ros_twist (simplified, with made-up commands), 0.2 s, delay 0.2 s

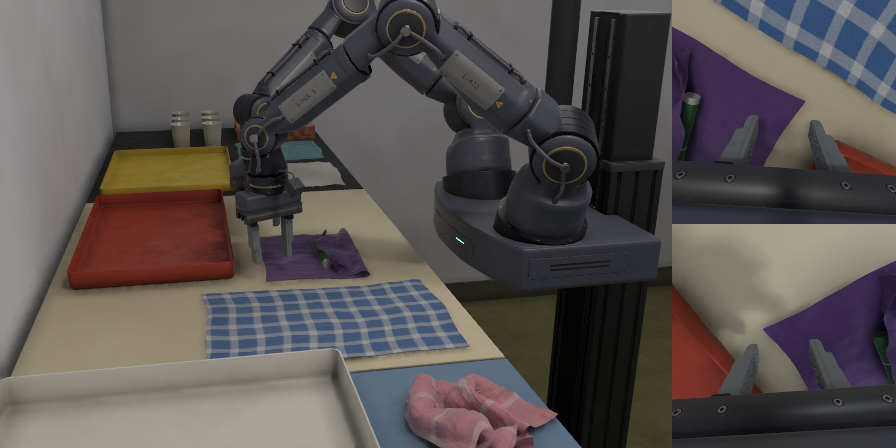R 533 -156 49, -3 1 -100, -90 43 3, 52. L 537 48 48, -3 -1 -100, 93 35 -3, 52. Base. Camera 676 1340 528, -19 -93 -31, -98 20 0

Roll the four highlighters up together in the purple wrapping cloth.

right_twist: {linear: {x: -0.008, y: 0.009, z: -0.088}, angular: {x: 0.00, y: 0.00, z: 0.00}}
right_gripper: {position: 0.052}
left_twist: {linear: {x: -0.006, y: 0.007, z: -0.091}, angular: {x: 0.00, y: 0.00, z: 0.00}}
left_gripper: {position: 0.052}
cmd_vel: {linear: {x: 0.000, y: 0.000}, angular: {z: 0.00}}
